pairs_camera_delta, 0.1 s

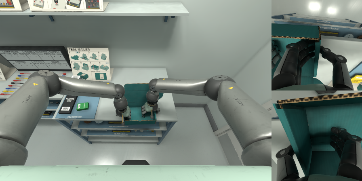R 110 173 839, 4 61 79, -100 5 0, 75, tips 0 -47 145, 23 46 147, 0 46 147, -23 46 147. L -83 186 798, 0 51 86, -100 0 0, 4, tips 0 12 142, 23 -11 145, 0 -10 145, -23 -10 145. Base. Head 0 52. Camera 1640, 0 -61 -79

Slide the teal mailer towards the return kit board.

R: position x=+2 y=+7 z=+8 rotation rx=+0.0 ry=+1.9 rz=-1.0 grip=+3 thumb thumb_x=+0 thumb_y=-1 thumb_z=+0 index index_x=+0 index_y=+3 index_z=+0 middle middle_x=+0 middle_y=+3 middle_z=+1 ring ring_x=+0 ring_y=-1 ring_z=+0 | L: position x=+1 y=+4 z=+4 rotation rx=-0.1 ry=-2.0 rz=+1.5 grip=-4 thumb thumb_x=+0 thumb_y=-6 thumb_z=-2 index index_x=+0 index_y=+2 index_z=+0 middle middle_x=+0 middle_y=+5 middle_z=-2 ring ring_x=+0 ring_y=+4 ring_z=-2 | base forward=+0 left=+0 turn_left=+0.0
